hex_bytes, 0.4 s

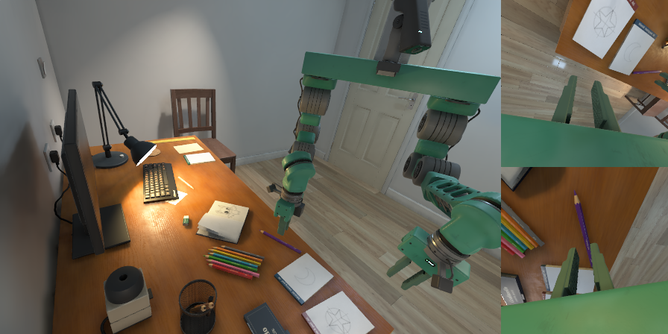R 165 545 585, -2 100 -2, 53 3 84, 21. L 399 464 365, -19 96 19, -70 -27 66, 26. Base. Camera 597, 5 47 88, 99 -11 0

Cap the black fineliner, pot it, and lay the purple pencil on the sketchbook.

7FD8218467E37F980FCB2800800800800800800BFB800800800
